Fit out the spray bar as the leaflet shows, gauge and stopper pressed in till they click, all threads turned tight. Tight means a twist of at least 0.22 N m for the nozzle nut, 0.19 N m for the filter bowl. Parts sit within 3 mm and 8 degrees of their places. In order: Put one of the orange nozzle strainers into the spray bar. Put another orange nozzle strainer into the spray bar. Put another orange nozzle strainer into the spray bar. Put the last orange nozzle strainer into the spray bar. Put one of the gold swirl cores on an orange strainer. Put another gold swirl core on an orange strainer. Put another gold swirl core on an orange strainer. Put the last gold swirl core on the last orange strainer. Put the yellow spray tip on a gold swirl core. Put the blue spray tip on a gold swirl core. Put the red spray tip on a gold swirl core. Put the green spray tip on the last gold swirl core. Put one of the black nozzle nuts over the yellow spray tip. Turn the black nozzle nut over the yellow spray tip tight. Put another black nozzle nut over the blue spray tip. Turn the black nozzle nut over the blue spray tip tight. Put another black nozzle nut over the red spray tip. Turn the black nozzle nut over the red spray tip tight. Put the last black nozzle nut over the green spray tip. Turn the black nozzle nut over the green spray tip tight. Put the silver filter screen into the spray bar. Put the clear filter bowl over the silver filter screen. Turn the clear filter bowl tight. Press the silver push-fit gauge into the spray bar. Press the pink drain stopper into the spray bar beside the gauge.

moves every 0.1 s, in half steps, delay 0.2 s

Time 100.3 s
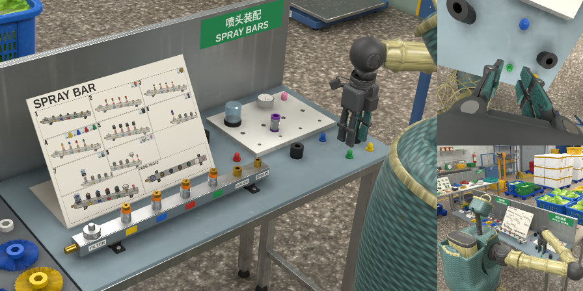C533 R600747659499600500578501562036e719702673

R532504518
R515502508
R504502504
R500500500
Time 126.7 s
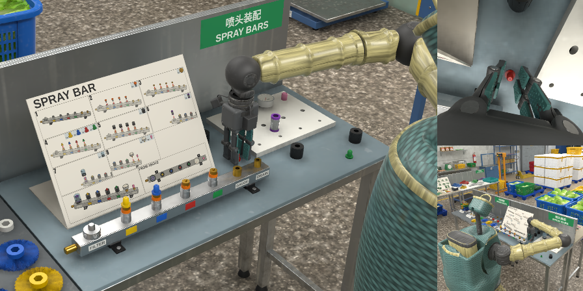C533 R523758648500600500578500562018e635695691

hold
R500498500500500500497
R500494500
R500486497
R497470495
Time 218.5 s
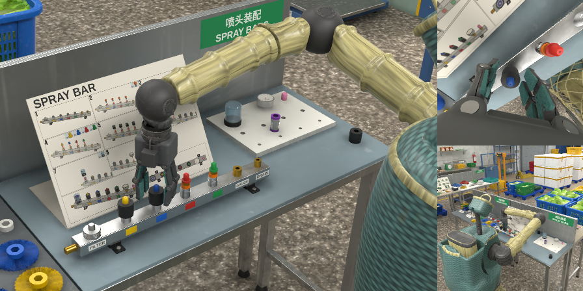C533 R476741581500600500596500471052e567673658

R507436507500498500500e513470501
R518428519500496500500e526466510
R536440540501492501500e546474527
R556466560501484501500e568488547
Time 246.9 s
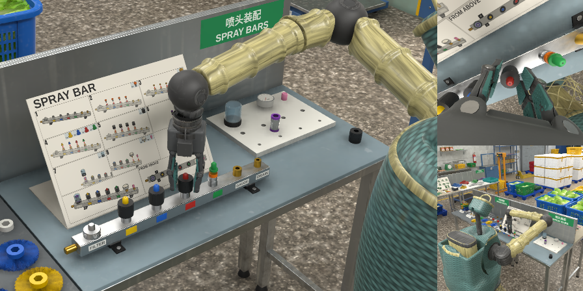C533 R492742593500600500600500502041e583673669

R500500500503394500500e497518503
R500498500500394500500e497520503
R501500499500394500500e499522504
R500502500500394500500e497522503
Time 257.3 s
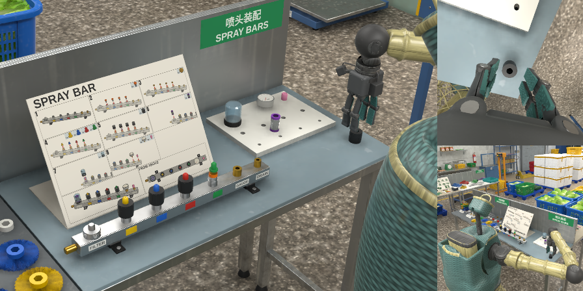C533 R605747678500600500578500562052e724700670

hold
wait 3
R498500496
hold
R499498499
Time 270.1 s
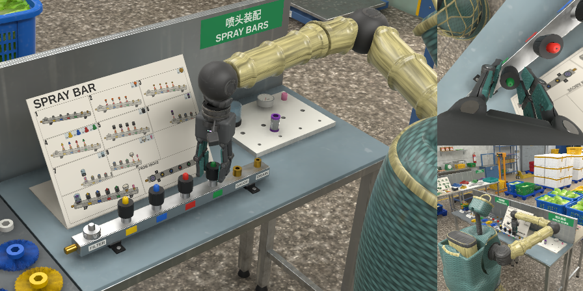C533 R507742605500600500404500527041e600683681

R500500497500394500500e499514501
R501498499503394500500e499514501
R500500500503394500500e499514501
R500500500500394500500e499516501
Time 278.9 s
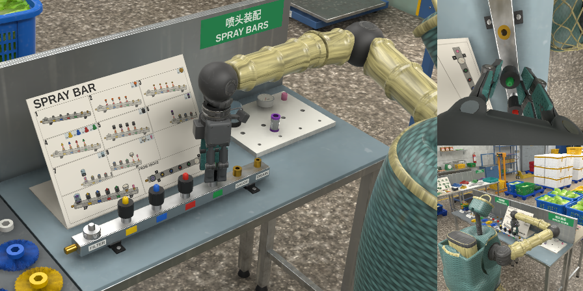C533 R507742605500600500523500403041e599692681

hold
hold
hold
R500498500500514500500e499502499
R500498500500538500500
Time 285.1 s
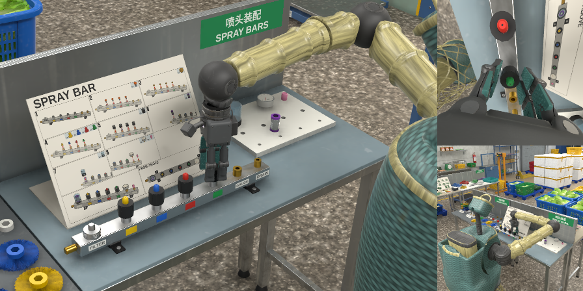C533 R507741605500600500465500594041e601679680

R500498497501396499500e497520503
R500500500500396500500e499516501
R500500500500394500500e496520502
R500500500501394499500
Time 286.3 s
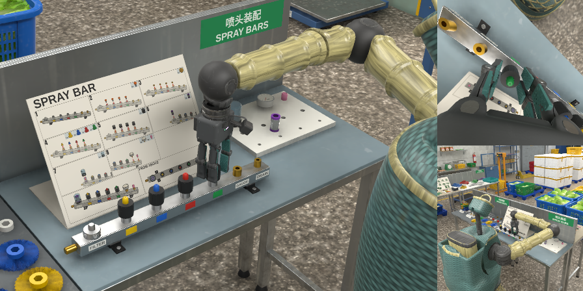C533 R507741605500600500458500409041e599690681

R501500499500428500500
R500500497500460500500
hold
R500500500500496500500
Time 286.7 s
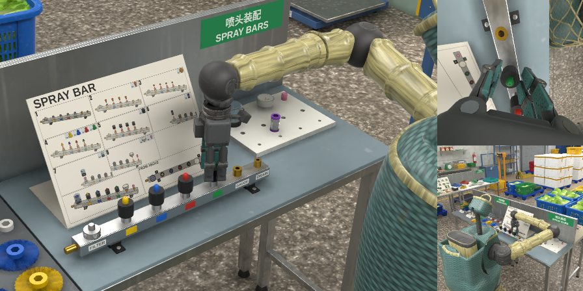C533 R507741605500600500519500402041e599693682

R500500500
R500500500500500500482
hold
hold
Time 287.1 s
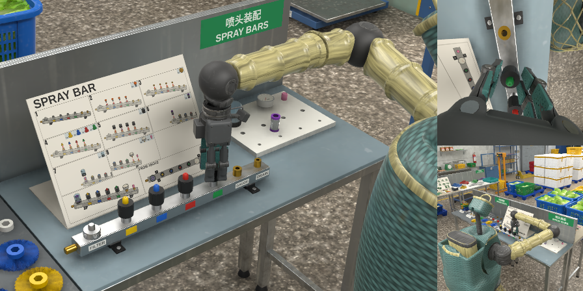C533 R507741605500600500523500403041e599693682

hold
R500498500500516500500e499500499
R500498500500542500500e499500499
R500498500500568500490
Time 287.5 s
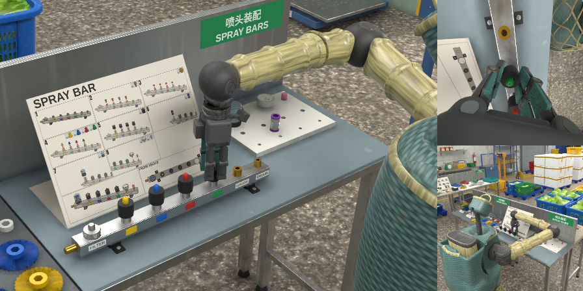C533 R507741605500600500522500402031e599693682

R500498500500590500500e503486500
R500498500500600500500e503488500
R500498500500604500500e503486500
R500498500499606501500e501486499
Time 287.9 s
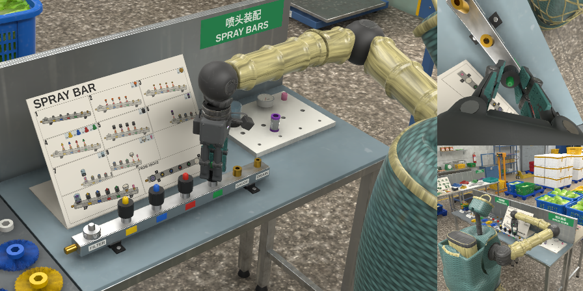C533 R507741605500600500467500405031e599691681

R499498499499606501500e503486500
R499498499499606501500e501486499
R499498499500606503500e501486499
R499498499500606503500
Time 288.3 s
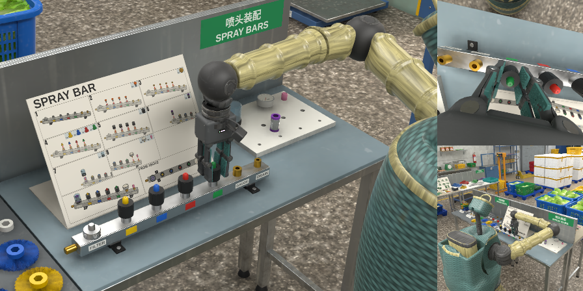C533 R507742605501600500410501456030e599688681

R499498499500604503500e504480498
R499498499500604503500e504486498
R499498499500606503500e504484498
R499498499500606503500e504480498
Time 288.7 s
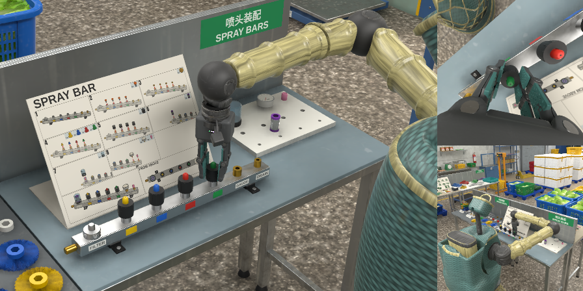C533 R507742605501600500405501532030e600685681

R499498499500606503500e503480497
R499498499503606503500e503478497
R499498499503606503500e505474497
R499498499503606503500e505474497
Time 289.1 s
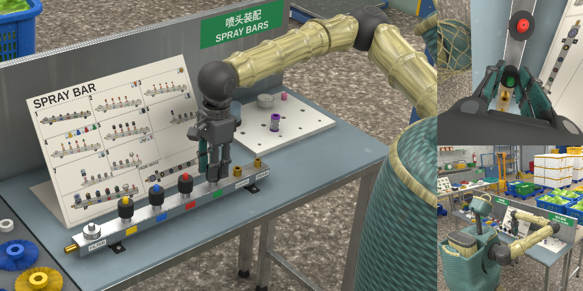C533 R507742605501600499456501590030e600681680

R499498499501606501500e500478494
R499496499501604501500e500476494
R499496499501604501500e501472493
R499496499501606501500e501472493
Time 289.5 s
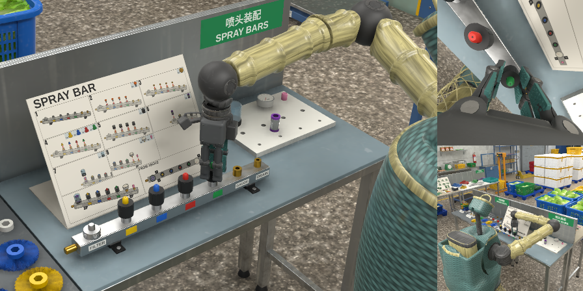C533 R507742605500600499532501595030e601677680

R499496499501606501500e501472493
R499496499501604501500e499472492
R500496500501608501500e502470491
R499496499500612500500e502468491
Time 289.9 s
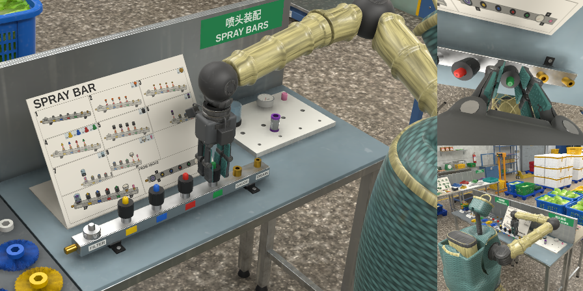C533 R507742605500600500589500546032e601672678

R499496499500596500500
R500498500499566501500e502482494
R499498499500538500500
R500498500500516500500
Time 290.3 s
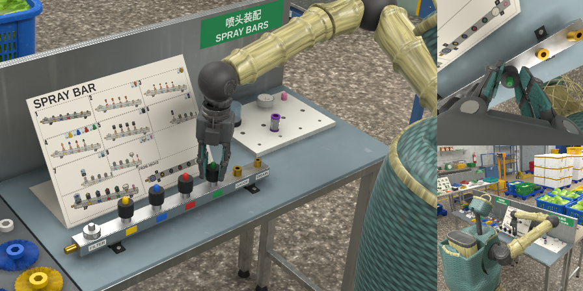C533 R507742605500600500597500477031e602665676

hold
hold
R500498500501504501522
hold
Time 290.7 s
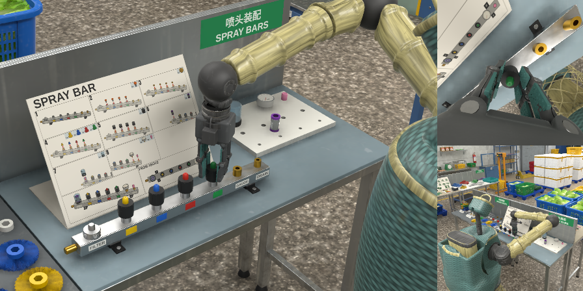C533 R507742605500600500595500468030e602664676

R499498499500502500500
hold
R500496500
R501488499
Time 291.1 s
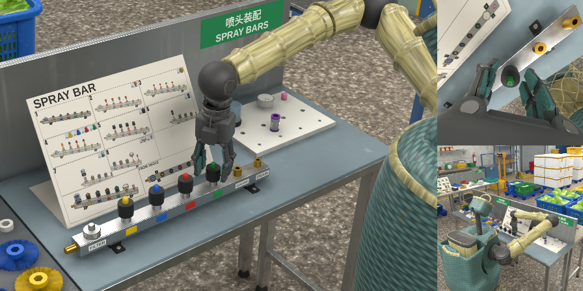C533 R507741605500600500594500467052e602664676

R501474499e506494500
R500456500e508488499
R503448505500496500492
R510460519500486500500
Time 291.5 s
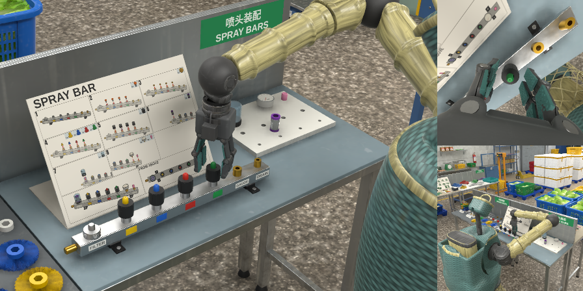C533 R507737605500600500594500467052e602663676

R522478538500478500500e541504517
R535492566500474500500e561522530
R546502584500472500500e579526535
R551508590500470500500e586528533
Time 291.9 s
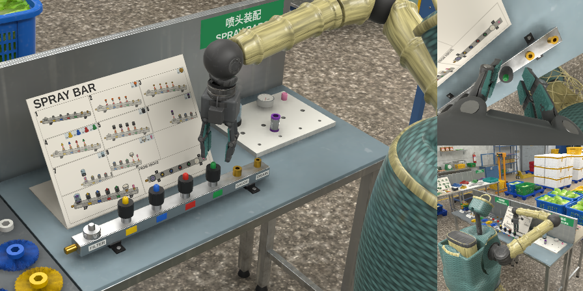C533 R510730611500600500598500478044e608661677

R549512592500470500500e585530530
R548514593501468499500e581532526
R550514595501466499500e584532523
R551512593501466499500e585530519
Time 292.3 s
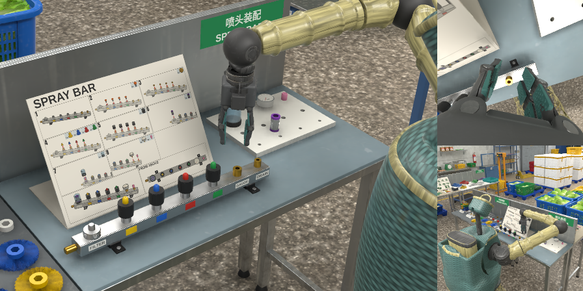C533 R521732631499600500600501500044e626667685

R551512593501466499500e580530515
R551512593501464499500e579528511
R550514595501464499500e576528508
R550512595501466499500e573528506
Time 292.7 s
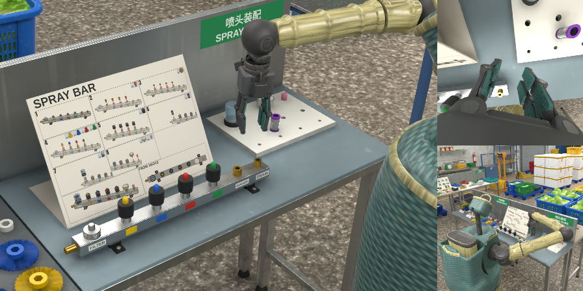C533 R532735651500600500597500526044e644674689

R548512591501466499500e570524503
R548512585501468499500e564524500
R541510574501472499500
R529508555500478500500
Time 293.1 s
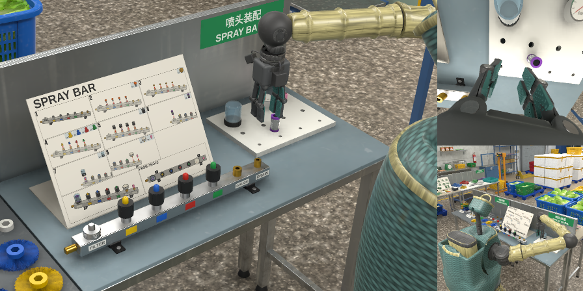C533 R543738671500600500587500550044e660680690

R516504536501486501500
R509502516503494500500
R503500505501498499500
hold
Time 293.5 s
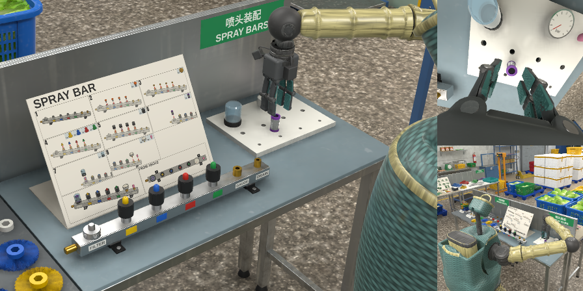C533 R549740682499600500579501562044e669683690

hold
R501498499
hold
hold
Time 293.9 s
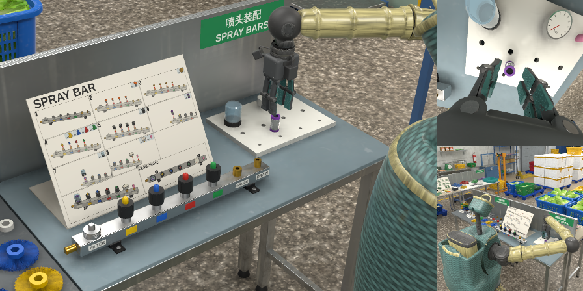C533 R549740683500600500578500562044e669683689

R499500499
R497502497
hold
hold
hold
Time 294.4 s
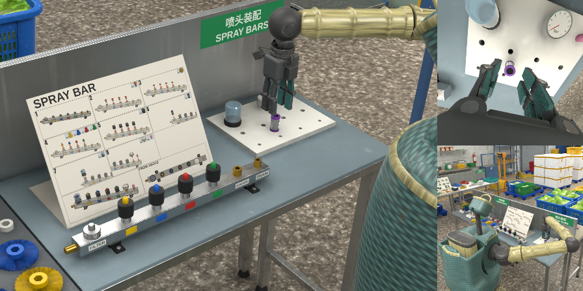C533 R549740682500600500578500562044e669683689

R499508499
R499516499
R500528500
R501534499e503518503
R500530497
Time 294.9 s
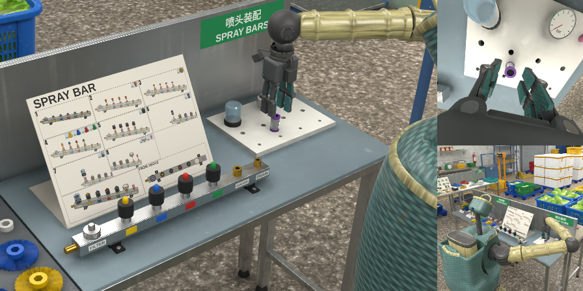C533 R549742682500600500578500562044e669683690

R499522499
R499512499501498501500
R500506500
R500500500500500500500
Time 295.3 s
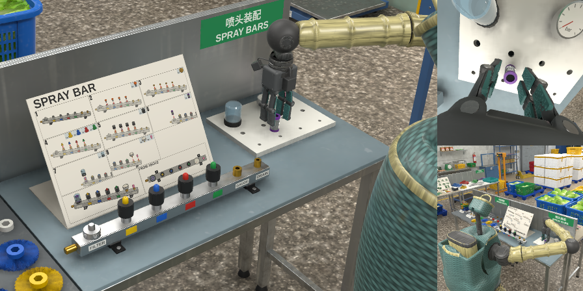C533 R549748682500600500578500562044e669686690

R500500500
hold
R501498499500500500475
hold
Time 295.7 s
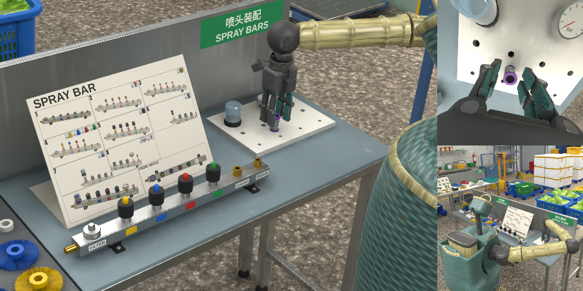C533 R549749682500600500578500562044e669686690

hold
R499500499
hold
R499496499
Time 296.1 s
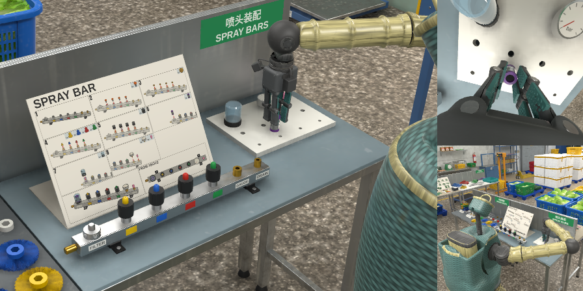C533 R549749682500600500578500562022e669686690

R499488499500500500496
R495474490
R487462478
R470458452e465480501
R453462429e445478502
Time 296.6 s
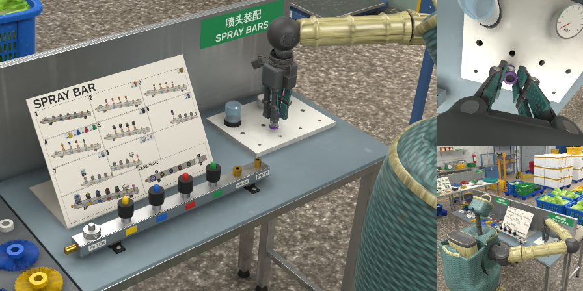C533 R548745681500600500578500562022e669685690

R445474417e432478501
R442482411e423478499
R439488409e422480498
R437490412e415480494
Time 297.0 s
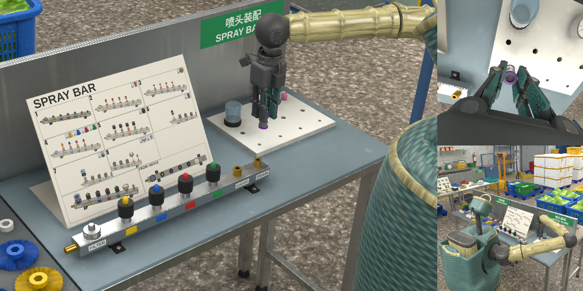C533 R539738666500600501578500562022e658680690

R433490416e412482491
R430488416e407482487
R430488416e404482482
R428490418e405482477
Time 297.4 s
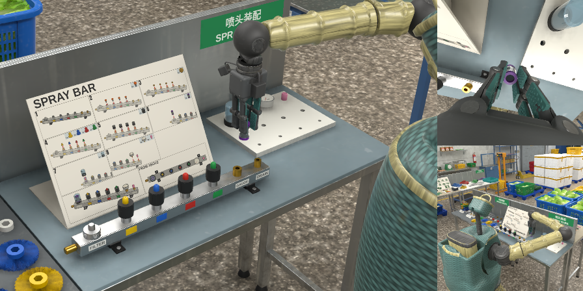C533 R525736648500600500578500562022e640676689

R426490421e408482474
R426488421e406484470
R426488421e403486465
R426490421e408484462
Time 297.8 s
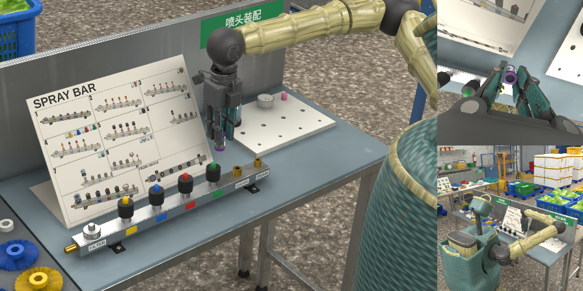C533 R509733631500600500578500562022e619672684

R424490422e410484457
R426488424e409492454
R426488421e412492451
R426490421e415490446
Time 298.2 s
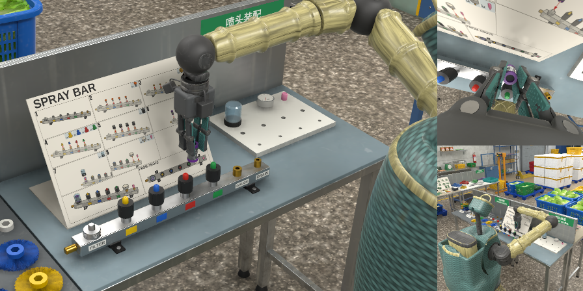C533 R493731614500600500578499562022e598668676

R426488421e417492443
R424488422e418494438
R426490424e421494435
R426490424e424496432
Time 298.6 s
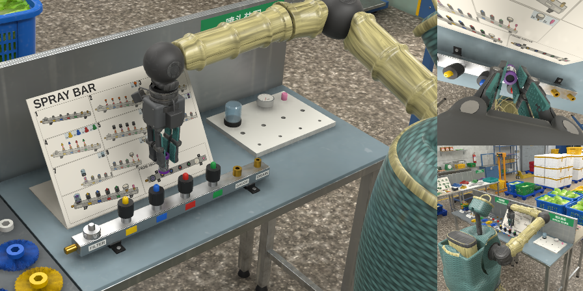C533 R476729597501600500578500562022e579666664

R426490421e425498428
R426490421e427502425
R426492424e431500421
R427494425e434502418
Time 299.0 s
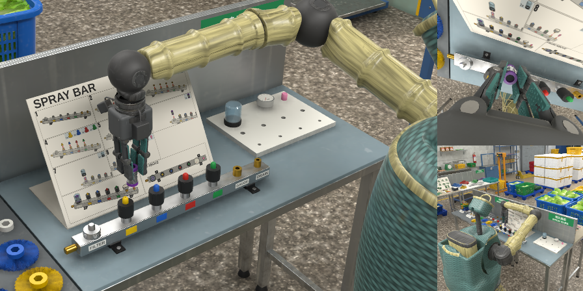C533 R460726580501600500578499562022e561665649

R430502428e440508420
R437512436e446518428
R455522457
R476526476
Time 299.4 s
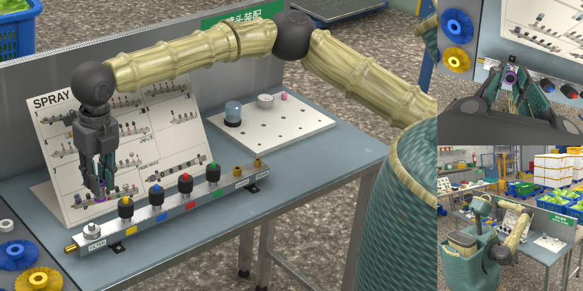C533 R445726564501600500578499562022e547666631

R491518492
R499510499
hold
hold
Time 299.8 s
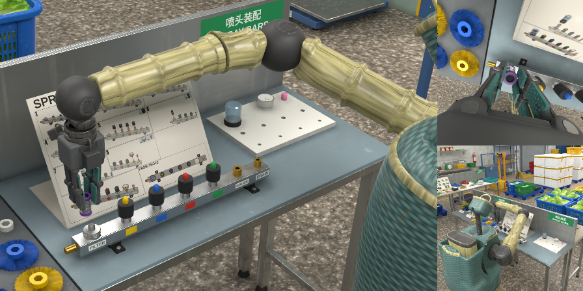C533 R440731559500600500578500562022e541670624

hold
R500500500
hold
R501500501
R501500501
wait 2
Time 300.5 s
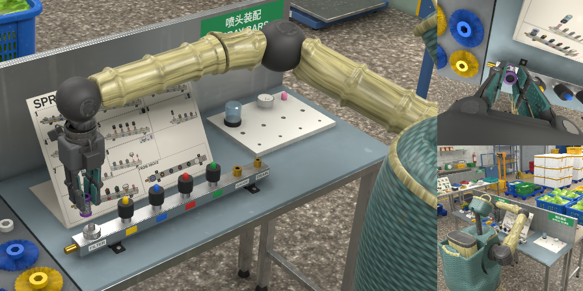C533 R440731560500600500578500562022e541670624

R504502493
R509504487
R516508479
R517508475e499506501
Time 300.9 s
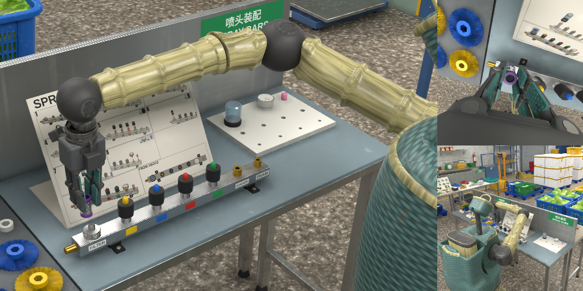C533 R440731559500600500578500562022e541670624

R510508482e499508501
R504506493
R501508499
R501512499
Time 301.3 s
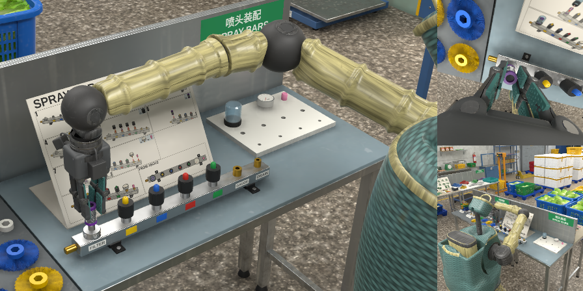C533 R443733555500600500578500562022e541670624

R500516500
R500516500
R500514500
R500512500
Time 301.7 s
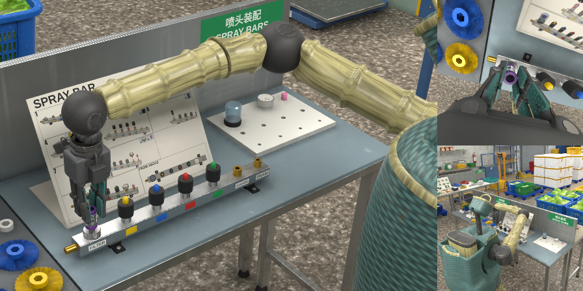C533 R443736555500600500578500562022e541671624

hold
hold
R500502500500500500522
hold
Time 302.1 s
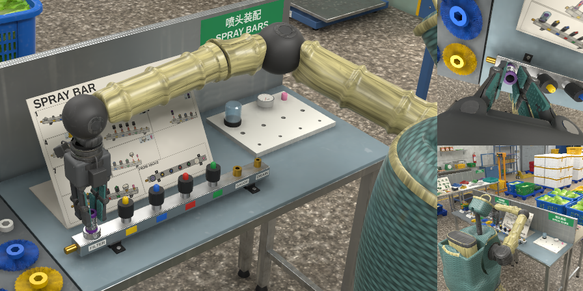C533 R443738555500600500578500562022e541672624

hold
hold
hold
R500496500
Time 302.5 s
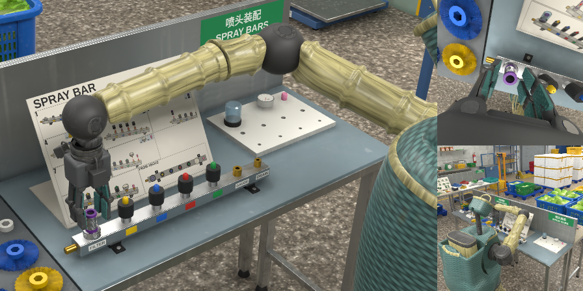C533 R443738555500600500578500562044e541672624

R500490500
R501480499e501498501
R504470501500500500522
R514462515
R527458530500498500500
